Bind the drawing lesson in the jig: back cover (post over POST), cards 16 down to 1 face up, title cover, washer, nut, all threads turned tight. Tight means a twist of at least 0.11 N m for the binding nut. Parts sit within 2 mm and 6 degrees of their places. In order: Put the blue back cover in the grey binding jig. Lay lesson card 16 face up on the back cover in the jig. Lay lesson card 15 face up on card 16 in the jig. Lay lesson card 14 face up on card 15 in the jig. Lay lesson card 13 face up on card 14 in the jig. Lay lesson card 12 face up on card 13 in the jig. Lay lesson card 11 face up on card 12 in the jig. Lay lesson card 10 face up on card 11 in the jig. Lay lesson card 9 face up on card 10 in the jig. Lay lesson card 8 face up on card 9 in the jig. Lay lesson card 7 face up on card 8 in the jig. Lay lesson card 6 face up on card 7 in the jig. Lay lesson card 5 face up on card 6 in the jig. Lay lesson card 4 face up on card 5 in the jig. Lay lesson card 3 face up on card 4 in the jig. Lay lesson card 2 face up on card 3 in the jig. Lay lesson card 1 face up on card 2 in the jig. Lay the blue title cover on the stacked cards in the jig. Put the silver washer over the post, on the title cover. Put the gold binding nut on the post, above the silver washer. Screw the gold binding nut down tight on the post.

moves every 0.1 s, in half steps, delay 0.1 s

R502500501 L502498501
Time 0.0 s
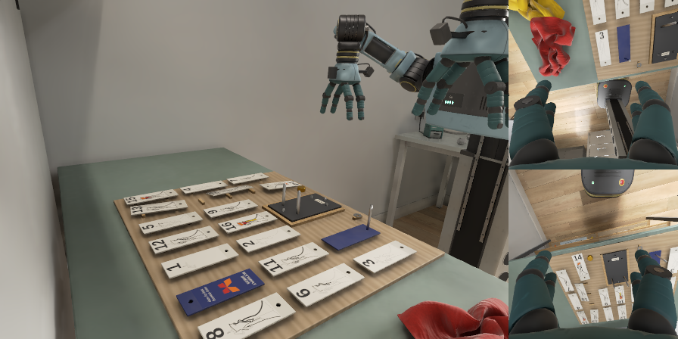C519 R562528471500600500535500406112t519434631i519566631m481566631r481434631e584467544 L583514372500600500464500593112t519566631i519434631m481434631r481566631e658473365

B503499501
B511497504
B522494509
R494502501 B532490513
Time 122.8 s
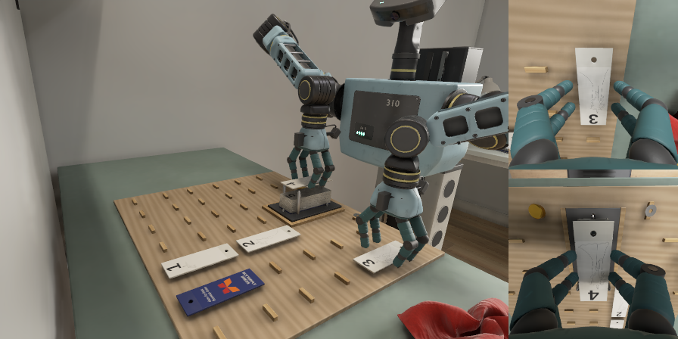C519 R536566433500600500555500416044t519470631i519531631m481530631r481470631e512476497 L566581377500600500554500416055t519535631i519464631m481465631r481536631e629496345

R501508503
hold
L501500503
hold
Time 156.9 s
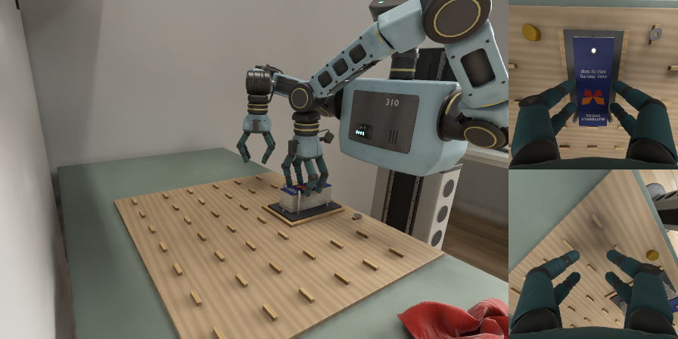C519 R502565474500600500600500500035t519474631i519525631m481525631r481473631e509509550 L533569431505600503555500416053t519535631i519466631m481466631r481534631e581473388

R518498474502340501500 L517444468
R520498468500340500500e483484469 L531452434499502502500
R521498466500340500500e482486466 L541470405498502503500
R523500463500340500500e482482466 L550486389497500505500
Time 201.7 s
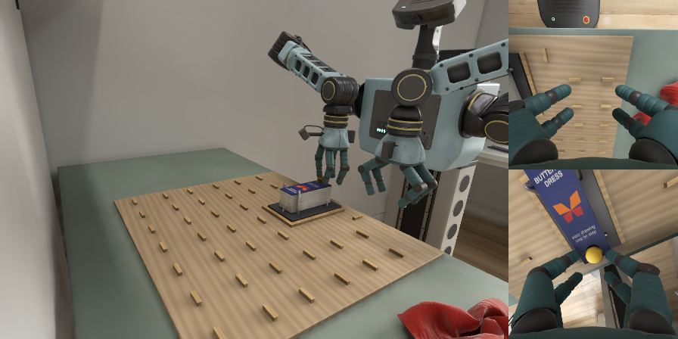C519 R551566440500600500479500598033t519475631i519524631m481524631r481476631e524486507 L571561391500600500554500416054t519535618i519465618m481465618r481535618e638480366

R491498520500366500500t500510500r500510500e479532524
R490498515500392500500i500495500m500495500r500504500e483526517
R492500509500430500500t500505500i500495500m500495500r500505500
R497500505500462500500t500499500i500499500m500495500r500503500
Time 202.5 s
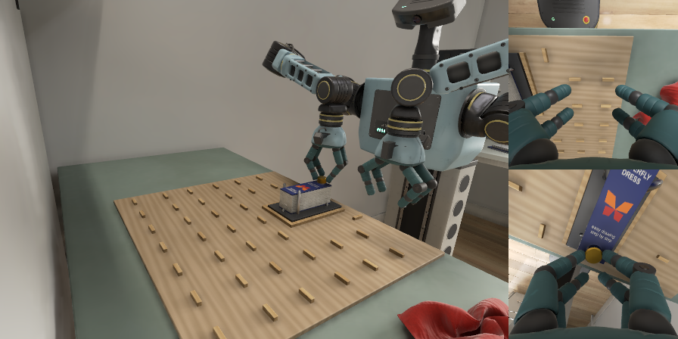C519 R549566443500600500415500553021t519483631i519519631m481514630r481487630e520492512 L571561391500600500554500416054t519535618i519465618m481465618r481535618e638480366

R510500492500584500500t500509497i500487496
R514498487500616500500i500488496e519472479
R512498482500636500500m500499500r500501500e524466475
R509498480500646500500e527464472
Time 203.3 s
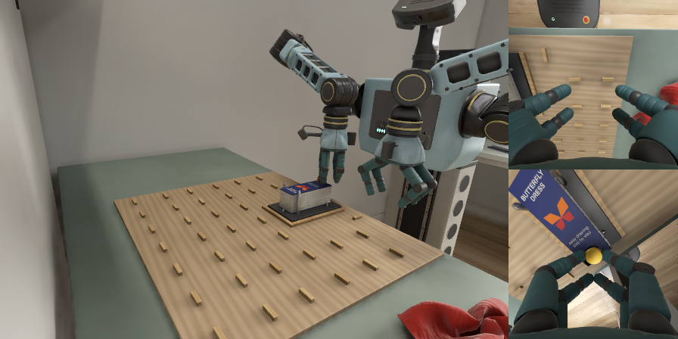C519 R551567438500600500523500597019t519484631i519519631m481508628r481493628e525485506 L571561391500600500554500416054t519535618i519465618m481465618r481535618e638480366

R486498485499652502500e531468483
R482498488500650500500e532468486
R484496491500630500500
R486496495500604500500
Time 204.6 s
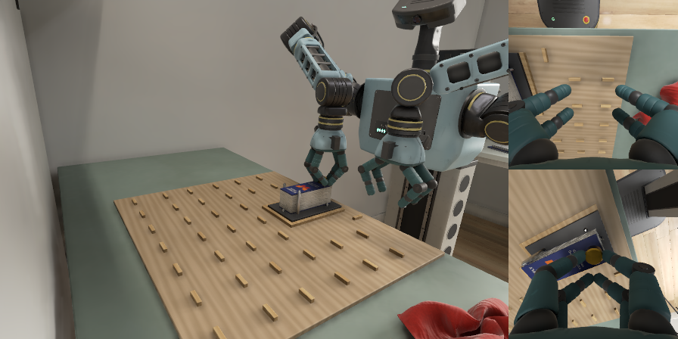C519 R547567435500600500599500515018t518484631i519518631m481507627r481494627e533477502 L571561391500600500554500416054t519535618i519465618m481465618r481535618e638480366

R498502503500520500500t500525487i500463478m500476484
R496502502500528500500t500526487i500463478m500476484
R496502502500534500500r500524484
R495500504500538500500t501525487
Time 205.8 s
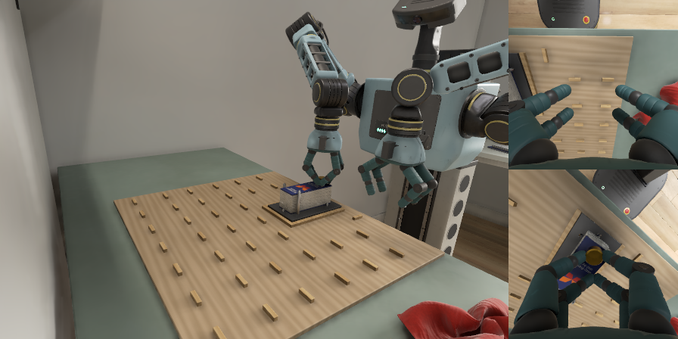C519 R544567435500600500594500465016t518485630i519518631m481506627r481496627e537473501 L571561391500600500554500416054t519535618i519465618m481465618r481535618e638480366

hold
hold
hold
R501498503500492500500
R501498503500484500500
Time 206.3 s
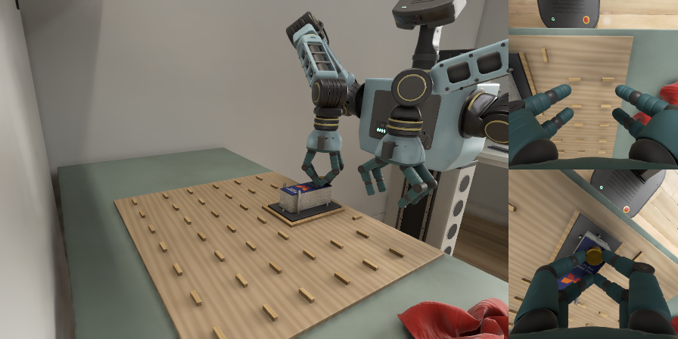C519 R544567435500600500592500462016t518485630i519518631m481506627r481496627e537473501 L571561391500600500554500416054t519535618i519465618m481465618r481535618e638480366

R501496503500482500500
R501496503499486502500t500519492i500470485m500481489r500518489
Rt500507498i500489497m500493497r500507497
R502494504t500499500i500501500m500501500r500499500
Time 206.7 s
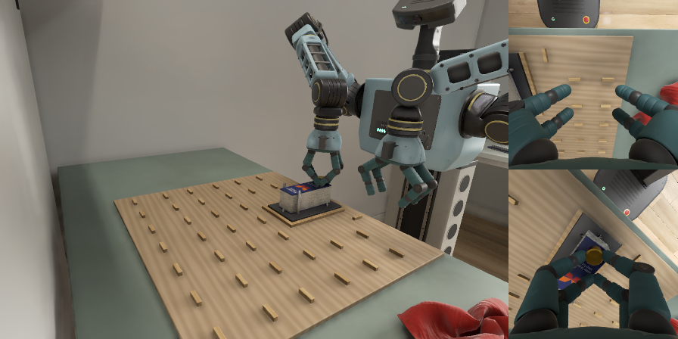C519 R544567435500600500595500469016t519485630i519518631m481506627r481496627e536474501 L571561391500600500554500416054t519535618i519465618m481465618r481535618e638480366

R502486504500498500500t500497500i500503500m500503500r500497500
R501476503t500500499i500499499m500500499r500500499
R498454506t500499499i500500499m500501499r500499499
R491438513t500492500i500508500m500511502r500488502
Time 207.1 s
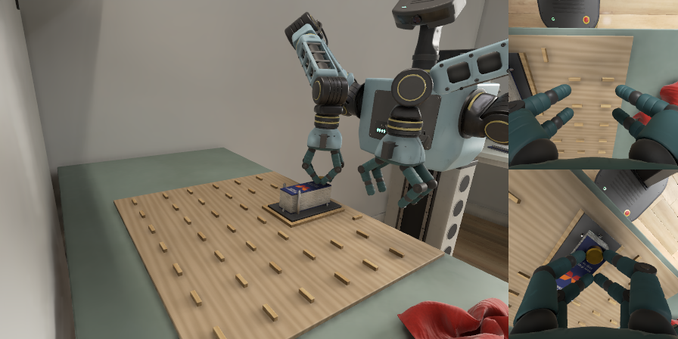C519 R544566436500600500596500471023t518482630i519521631m481508627r481493627e536473502 L571561391500600500554500416054t519535618i519465618m481465618r481535618e638480366

R471436536t500482501i500517500m500524503r500475503
R452444559t500484501i500514500m500524503r500475503
R440460573i500509500m500518502r500482502e473510588
R439474574t500496500r500490501e468522585
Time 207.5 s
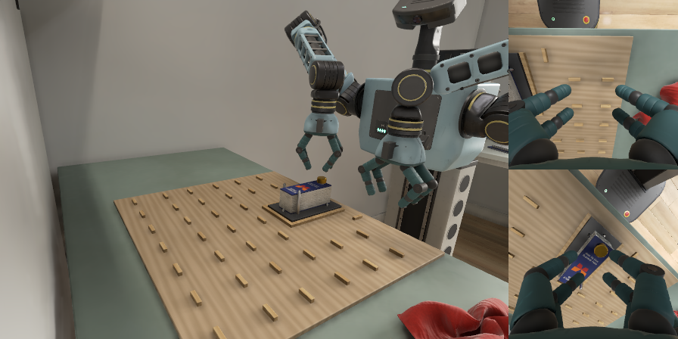C519 R541557439500600499596500471048t518468631i519532631m481526630r481475630e536471510 L571561391500600500554500416054t519535618i519465618m481465618r481535618e638480366

R451486561m500505501e471526567
R465494544e477524547
R479496527r500498500e486516527
Re492510512
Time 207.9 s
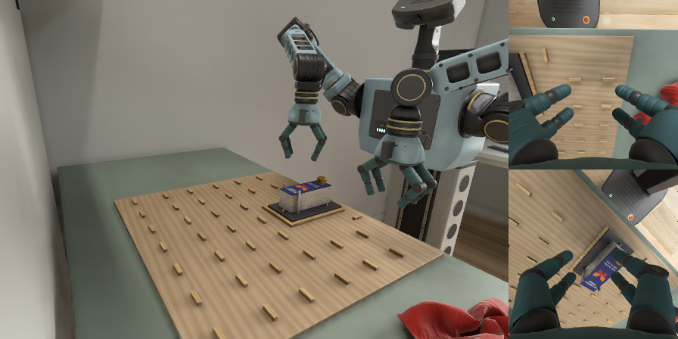C519 R532553449501600499596499471055t518465631i519535631m481535631r481465631e532474522 L571561392500600500554500416054t519535618i519465618m481465618r481535618e638480366

R497498505502500501500
R501500503
hold
hold
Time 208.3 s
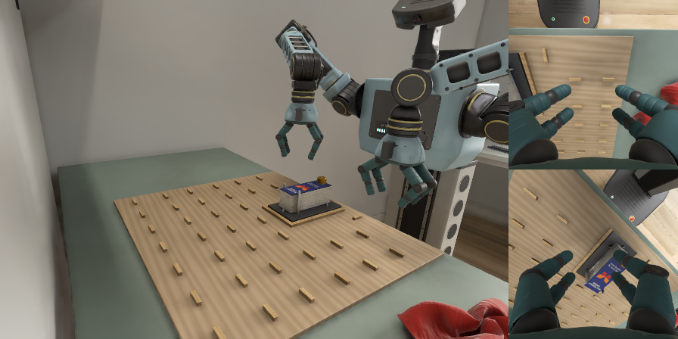C519 R531553451500600500596500471055t518464631i519535631m481536631r481464631e531476524 L571561392500600500554500416054t519535618i519465618m481465618r481535618e638480366

hold
hold
hold
hold
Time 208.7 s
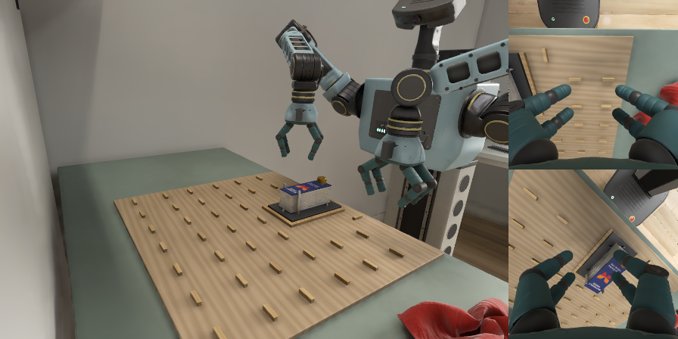C519 R531553451500600500596500471055t518464631i519535631m481536631r481464631e531476524 L571561392500600500554500416054t519535618i519465618m481465618r481535618e638480366

hold
hold
hold
hold
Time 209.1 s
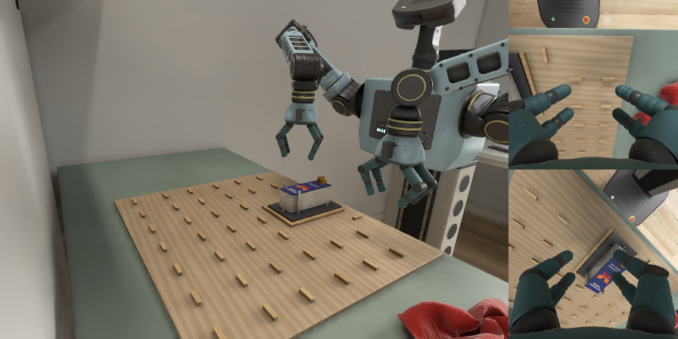C519 R531553451500600500596500471055t518464631i519535631m481536631r481464631e531476524 L571561392500600500554500416054t519535618i519465618m481465618r481535618e638480366

done
